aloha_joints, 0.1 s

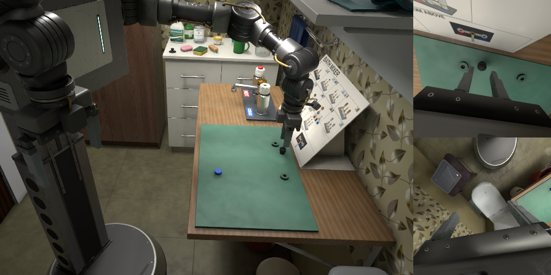R joints 142 38 -124 144 -60 25 -170, 350 -260 1210, 0 0 -100, 0 100 0, 110. L joints 85 31 -108 57 -70 8 -38, 625 376 950, 0 0 -100, 42 -91 0, 37. Torso joints 862. Base. Camera 740 -532 1561, -34 74 -58, 90 44 4
[1.484, 0.546, -1.887, 0.987, -1.224, 0.134, -0.655, 0.34, 2.479, 0.672, -2.165, 2.506, -1.040, 0.430, -2.972, 1.00, 0.862, 0.000, 0.000, 0.000]

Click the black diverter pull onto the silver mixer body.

[1.469, 0.538, -1.891, 0.968, -1.211, 0.135, -0.663, 0.34, 2.479, 0.671, -2.165, 2.505, -1.040, 0.430, -2.973, 1.00, 0.862, 0.000, 0.000, 0.000]
